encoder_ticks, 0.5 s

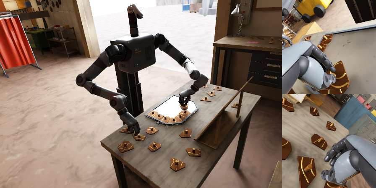R joints -41 45 -2 130 17 -42 31, 373 -379 73, 7 1 -100, 100 -7 7, 20, tips 16 29 124, 25 65 125, 6 65 125, -13 40 66. L joints 31 37 -43 99 89 -88 -81, 434 73 76, -4 -6 -100, 65 76 -7, 4, tips 16 -34 123, 24 -53 125, 6 -55 124, -14 -42 57. Torso joints 790. Base. Camera 1074 -907 802, -66 58 -47, 70 71 -10
1581,2562,2030,3522,2246,1574,2395,20,16,29,124,25,65,125,6,65,125,-13,40,66,2401,2470,1560,3178,3059,1042,1130,4,16,-34,123,24,-53,125,6,-55,124,-14,-42,57,790,0,0,2048

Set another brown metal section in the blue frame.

1653,2338,2069,3460,1991,1375,2618,20,16,29,124,25,66,125,6,65,125,-13,40,66,2515,2323,1419,3093,3048,924,970,0,19,-50,117,23,-44,122,6,-48,120,-13,-42,57,790,0,0,2048
